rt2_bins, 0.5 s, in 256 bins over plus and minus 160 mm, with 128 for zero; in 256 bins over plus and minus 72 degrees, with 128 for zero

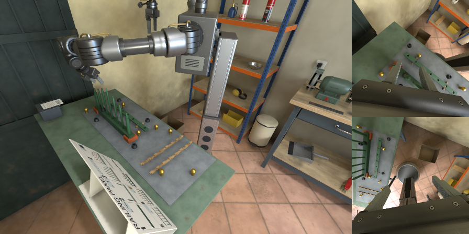R 360 -138 507, 0 0 -100, 0 -100 0, 110. L 609 189 246, -7 -57 -82, -100 8 3, 47. Base. Camera -37 1026 710, 14 -79 -60, -98 -21 6

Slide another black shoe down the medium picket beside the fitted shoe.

0 128 128 128 128 128 128 0 120 46 90 136 127 142 145 128 128 128
